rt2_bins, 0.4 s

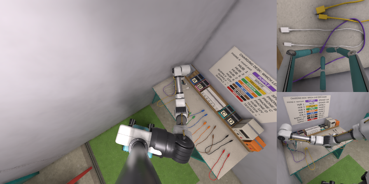R 630 -257 38, 0 -4 -100, -2 100 -4, 24, tips 0 -18 199, 16 9 200, -16 9 199. Base. Camera 32 7 1143, 35 9 -93, 24 -97 0

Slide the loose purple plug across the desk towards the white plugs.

0 130 128 108 128 128 134 223 128 129 128 127 127 128 129 128 128 128 128 128
